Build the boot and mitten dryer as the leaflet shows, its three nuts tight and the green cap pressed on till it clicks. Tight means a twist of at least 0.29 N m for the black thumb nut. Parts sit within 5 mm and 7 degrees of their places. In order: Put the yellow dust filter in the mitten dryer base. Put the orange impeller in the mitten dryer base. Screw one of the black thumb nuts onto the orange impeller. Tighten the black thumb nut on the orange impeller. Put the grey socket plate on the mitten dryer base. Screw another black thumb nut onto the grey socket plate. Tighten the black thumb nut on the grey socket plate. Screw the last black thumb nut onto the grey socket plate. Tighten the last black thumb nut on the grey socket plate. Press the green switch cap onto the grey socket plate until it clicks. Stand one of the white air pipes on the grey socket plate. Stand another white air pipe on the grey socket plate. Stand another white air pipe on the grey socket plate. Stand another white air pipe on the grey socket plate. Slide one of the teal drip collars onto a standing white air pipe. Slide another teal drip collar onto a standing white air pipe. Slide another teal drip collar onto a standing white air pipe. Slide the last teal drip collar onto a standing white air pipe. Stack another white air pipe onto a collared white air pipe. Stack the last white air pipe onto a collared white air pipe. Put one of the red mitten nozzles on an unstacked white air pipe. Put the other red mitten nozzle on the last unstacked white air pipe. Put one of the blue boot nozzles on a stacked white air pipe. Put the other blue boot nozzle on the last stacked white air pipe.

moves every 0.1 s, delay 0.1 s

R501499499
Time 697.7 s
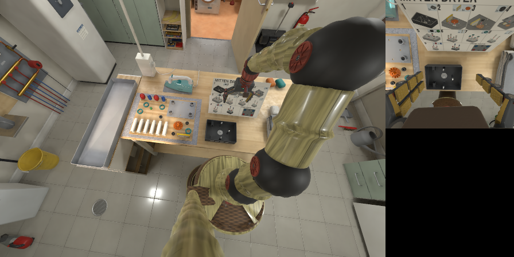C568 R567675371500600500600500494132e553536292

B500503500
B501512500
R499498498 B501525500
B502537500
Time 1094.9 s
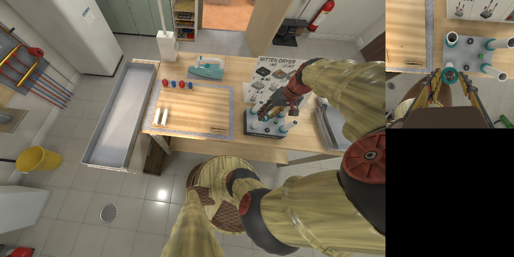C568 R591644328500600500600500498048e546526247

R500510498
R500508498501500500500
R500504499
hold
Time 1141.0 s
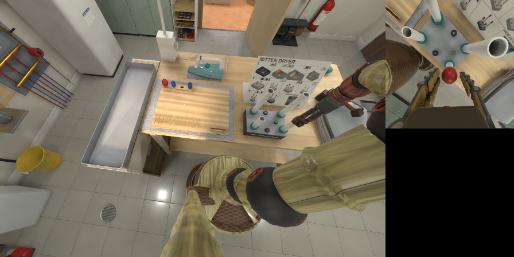C568 R632638322500600500578500563057e558527258

R489456504500502500500
R484459507500504501500
R478465510500505501500
R472471513500506500500
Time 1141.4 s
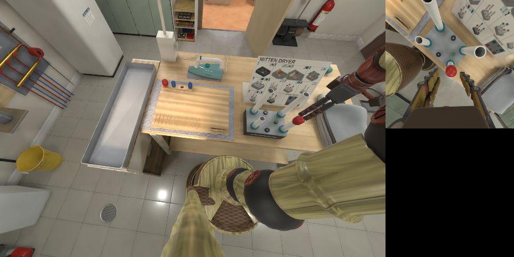C568 R628622324501600500580499560057e553525255

R464478517500507500500
R457484521500509501500
R451491524500510501500
R448498525500511501500
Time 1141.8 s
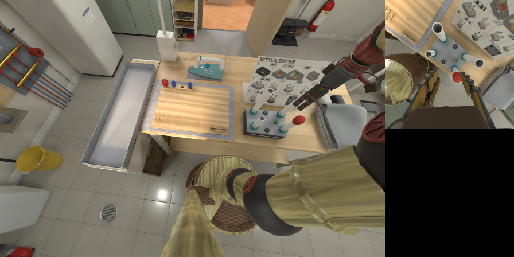C568 R614614332501600500586499551057e549524252

R447504526500512501500
R447507526501512501500
R447509526501511501500
R447510526501511501500
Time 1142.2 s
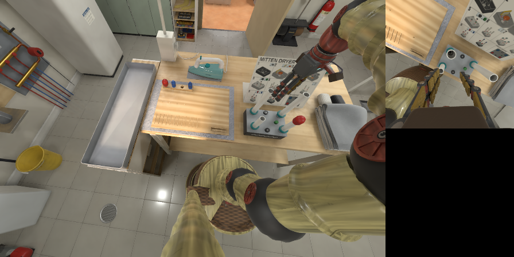C568 R593616343501600500593499536057e547524251

R447510526501511501500
R447510526501512501500
R447510526501512502500
R447510526500511502500
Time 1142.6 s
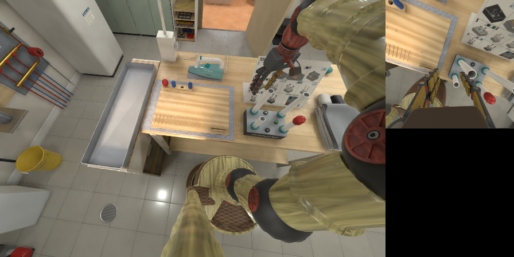C568 R574619353502600500597498523057e547524254

R448510526500511502500
R448510527501511501500
R448511526501512501500
R447510526501512501500
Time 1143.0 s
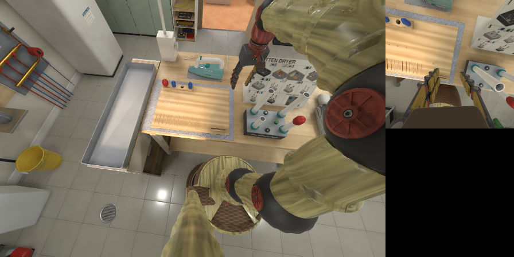C568 R550624365502600499600499505057e545526266

R448510526501512501500
R448510526501511501500
R448510526501511502500
R448510526501511502500
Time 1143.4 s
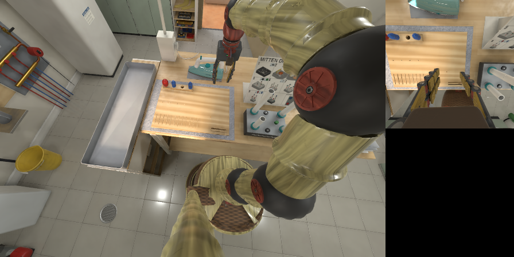C568 R532628374502600499600498491057e542528274

R449509527501512501500
R449510527501512501500
R448510527501511501500
R448511526501511501500
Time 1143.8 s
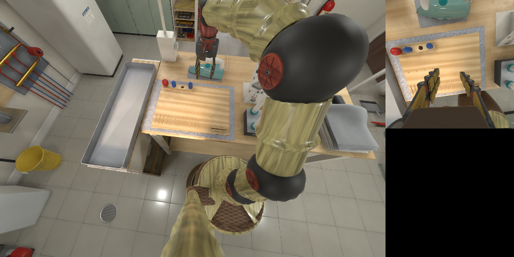C568 R511632385501600500597498475057e535533287

R449510526501511501500
R449510527501512502500
R449510527501512502500
R449511526501512501500
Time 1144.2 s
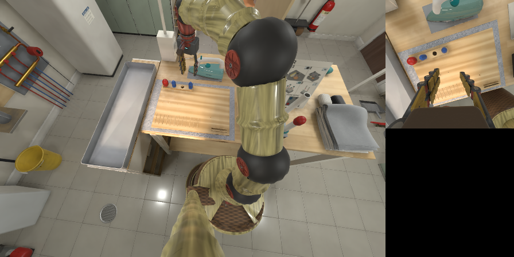C568 R488637397501600500591499458057e522543303

R449513526501511501500
R449515526501511501500
R451519526501511501500
R454523524501510501500
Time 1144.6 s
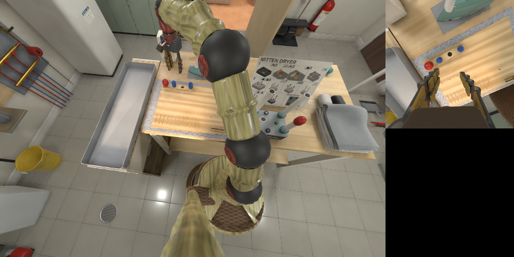C568 R467642408501600500583499444057e510556316

R460528520501508501500
R467531517501506501500
R476535512501505501500
R484537509
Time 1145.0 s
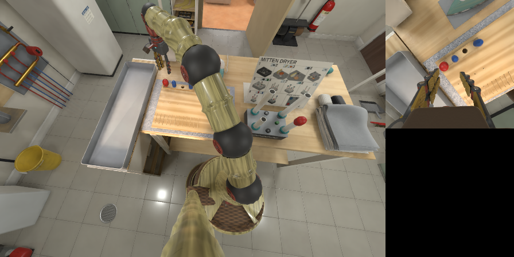C568 R451653416501600500577499436057e501571325

R492534505
R498526502
R501514499
hold
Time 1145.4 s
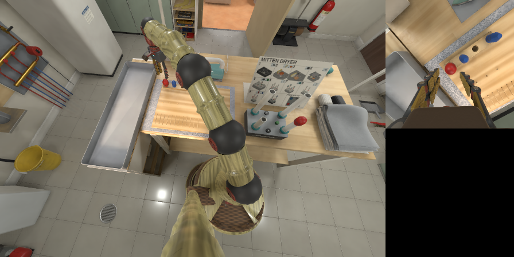C568 R448666418501600500575499434057e499577327

hold
hold
hold
hold
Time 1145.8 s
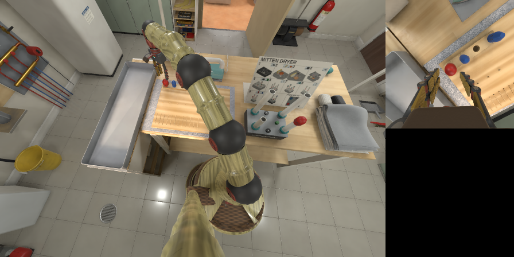C568 R448667418500600500575500434057e499576327

hold
R503498498
hold
hold
R502497499
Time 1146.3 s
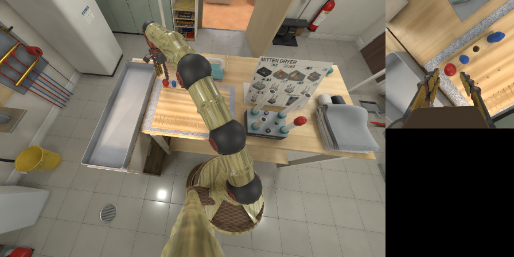C568 R448667418500600500575500434057e499576327

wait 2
R501508498
R501518498
R501526498
R501525499
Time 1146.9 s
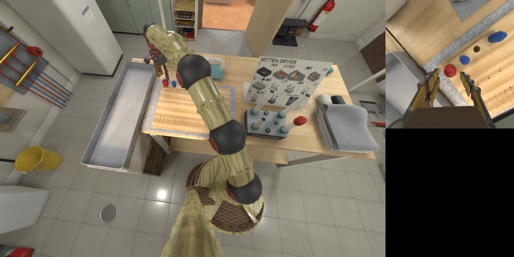C568 R448672418500600500575500434057e499578328

R502524499
R502520498
R501511498
R501502498
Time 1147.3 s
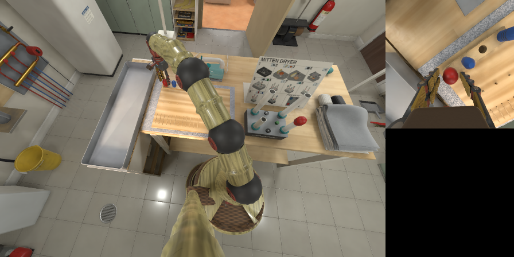C568 R449682418500600500575500434057e498581329

hold
R502497499500501500460
R501498499500501500460
R501499499500500500460
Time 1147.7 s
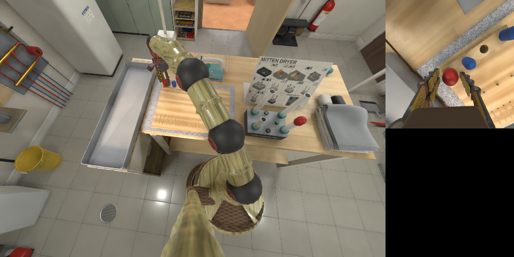C568 R449682418500600500575500434057e498582330

R501498498
R501498498500500500460
R501497498500500501460
R501498499500500501490
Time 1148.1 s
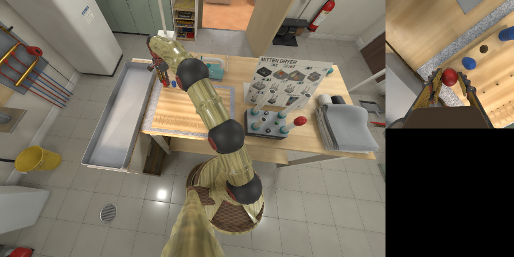C568 R449682418501600500575500434042e498582329

R501498499500500500490
R501498499500500500490
hold
hold
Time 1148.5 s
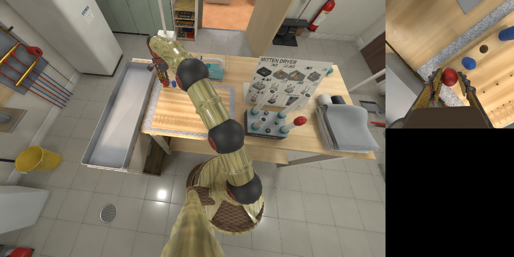C568 R449682418500600500575499434041e498582330

hold
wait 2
R501488498
R501477498
R502465498
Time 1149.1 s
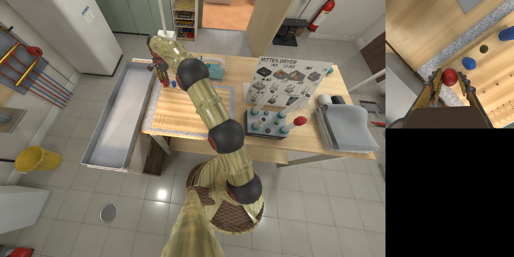C568 R449680418500600500575500434041e499580329

R504459496
R509453493
R515449490
R524451485
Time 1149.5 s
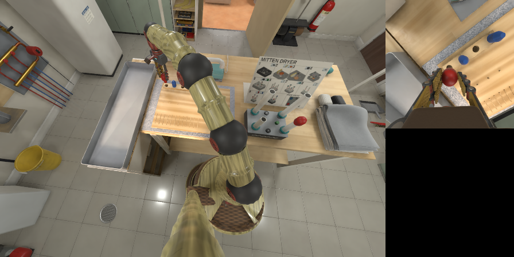C568 R451664417500600500575500434041e502571324

R530456481
R536464476
R539470474
R544476472
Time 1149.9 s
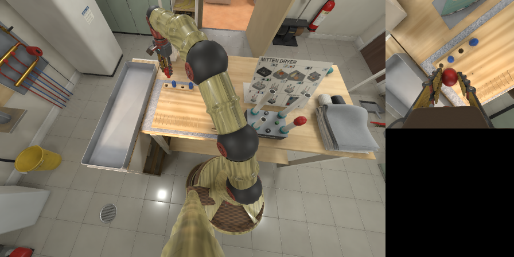C568 R462648409499600501575501434041e511555314

R547481470
R550485468
R551488467
R551491467
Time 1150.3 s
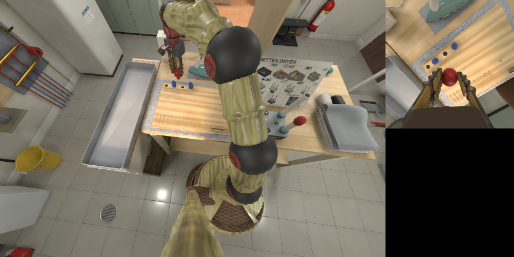C568 R478641399499600501575501434041e520545305

R551492468
R551492468
R552492468
R552492467
